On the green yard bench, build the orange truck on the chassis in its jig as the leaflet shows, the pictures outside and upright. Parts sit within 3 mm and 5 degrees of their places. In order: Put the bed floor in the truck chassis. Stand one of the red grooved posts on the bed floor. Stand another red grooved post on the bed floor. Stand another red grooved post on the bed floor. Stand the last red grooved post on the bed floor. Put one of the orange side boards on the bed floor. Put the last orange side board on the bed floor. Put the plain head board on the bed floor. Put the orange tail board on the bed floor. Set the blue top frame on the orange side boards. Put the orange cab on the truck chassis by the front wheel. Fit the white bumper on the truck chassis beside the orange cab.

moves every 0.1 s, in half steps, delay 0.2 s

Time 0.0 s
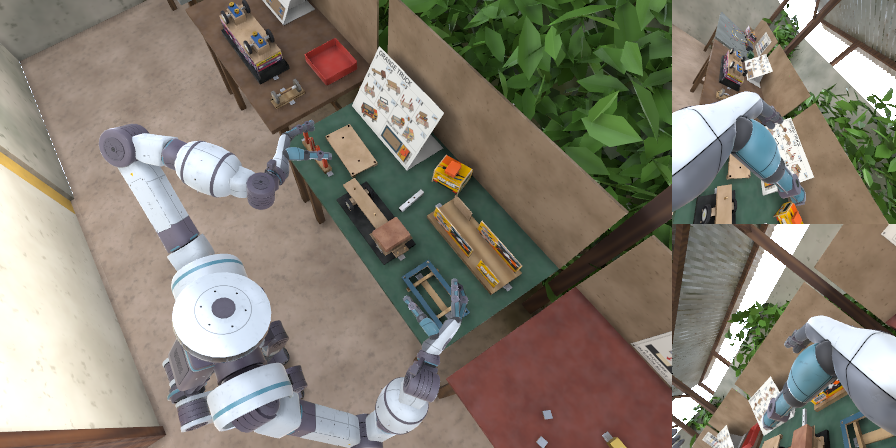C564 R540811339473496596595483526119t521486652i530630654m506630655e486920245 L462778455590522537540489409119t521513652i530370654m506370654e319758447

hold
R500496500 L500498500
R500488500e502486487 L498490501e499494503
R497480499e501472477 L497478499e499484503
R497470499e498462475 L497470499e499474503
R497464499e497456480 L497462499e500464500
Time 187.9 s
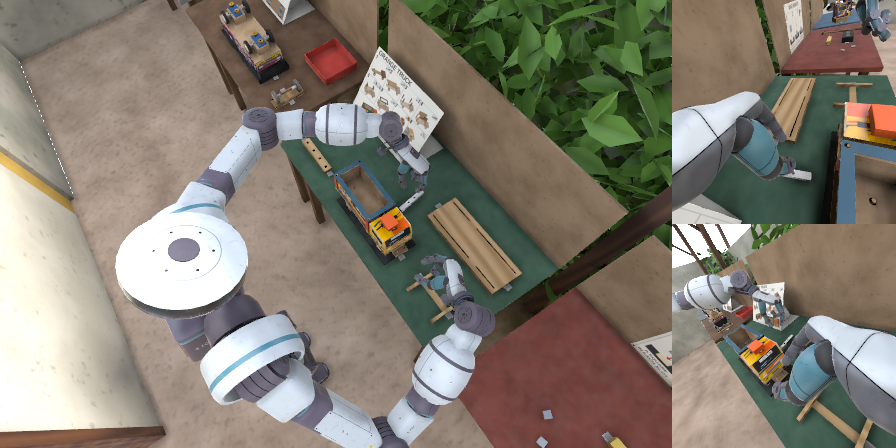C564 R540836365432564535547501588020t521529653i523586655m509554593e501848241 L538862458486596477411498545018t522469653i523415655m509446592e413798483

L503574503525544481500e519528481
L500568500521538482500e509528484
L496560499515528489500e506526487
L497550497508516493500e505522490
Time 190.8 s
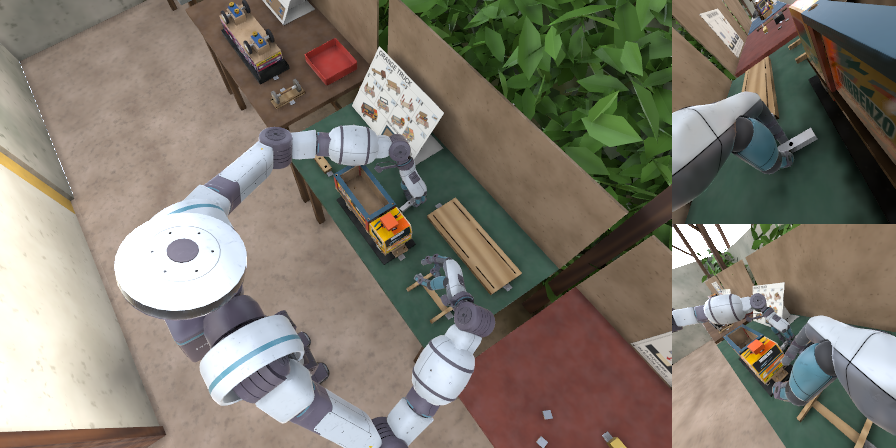C564 R539836365432564535547500588020t521529653i523586655m509554593e501848241 L539892459498600500436499577004t522459654i524423656m509446593e420811474

Lt501485496i502514495m500501496
Li502515495m500500496
Lm500500496
Lm500500496
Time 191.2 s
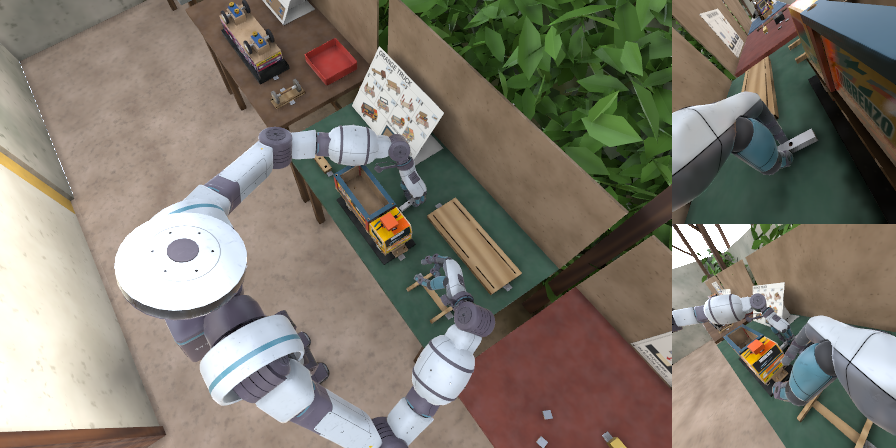C564 R539836365432564535547500588020t521529653i523586655m509554593e501848241 L539893459498600500436499577001t521457653i524424655m509446590e420811474

L499504503m500500496
L499494503t502487496m500500496
L499482503
L501472502m500500496
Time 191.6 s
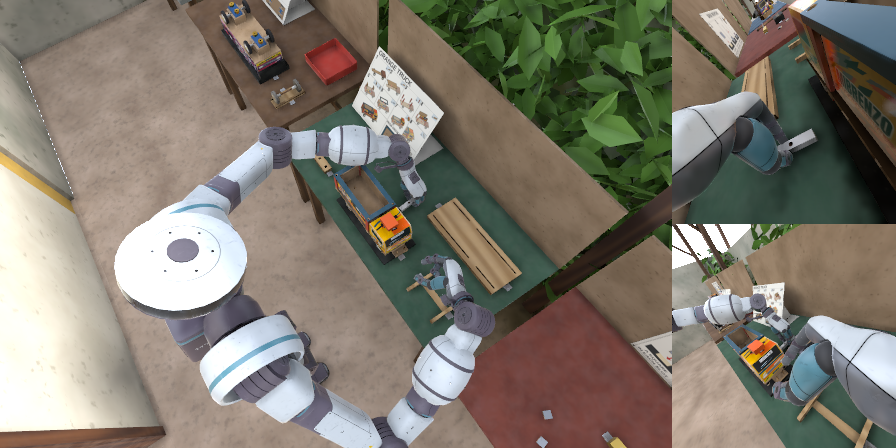C564 R539836365432564535547501588020t521529653i523586655m509554593e501848241 L539893459498600500436499577002t521457653i524424655m509446584e420811474

L502470499
L499484498
L500494500m500499498
hold
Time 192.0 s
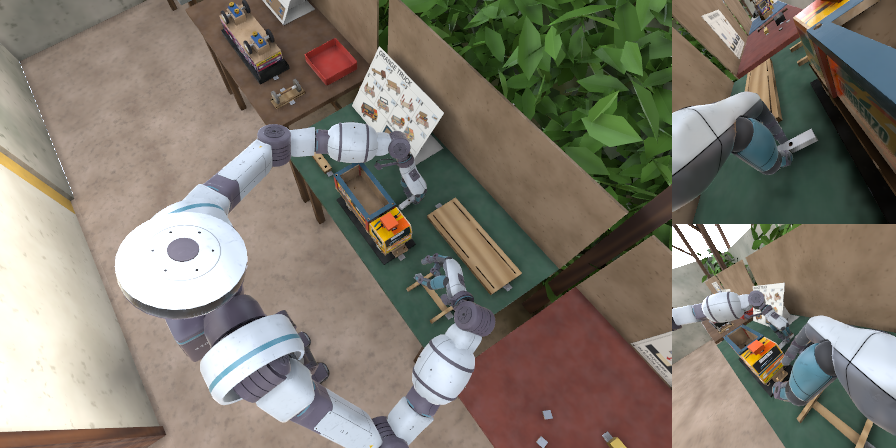C564 R539836365432564535547500588020t521529653i523586655m509554593e501848241 L539887459498600500436498577002t521457653i524424655m509446580e419809476

hold
R501494508496506508500t500501500i500499500 L503482497e504486505
R502488518491512518500t500502500i500497500m500500499 L509460490e505478509
R503488533486518528500t501507499i501492499m500500497 L521432482497504499500e515470508
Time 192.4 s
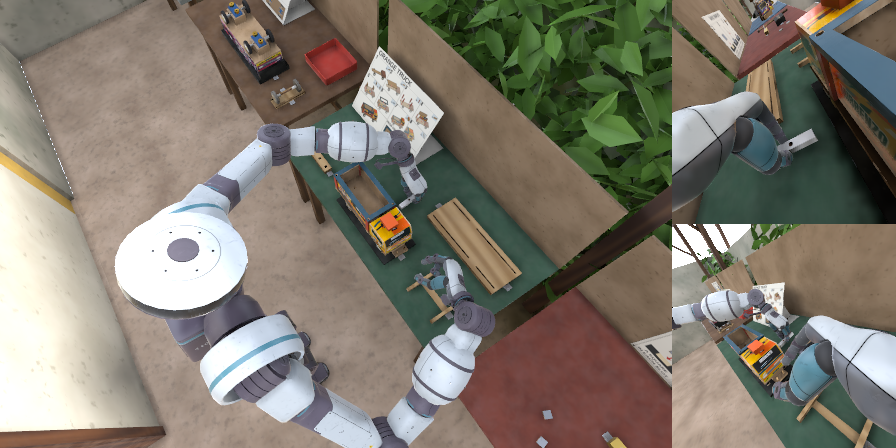C564 R540836365432564536547501588020t521529653i523586655m509554593e501848241 L539887459497600500436498577002t521457653i524424655m509445579e419808476

R506496544482524535500t500501500i500499500m499500500 L529422473497508499500e526468502
R509502552482530540500i500503500 L539408466497508499500
R508504556481534542500m500500502 L543402460498508501500
R507512557479534543500 L543410458498510501500
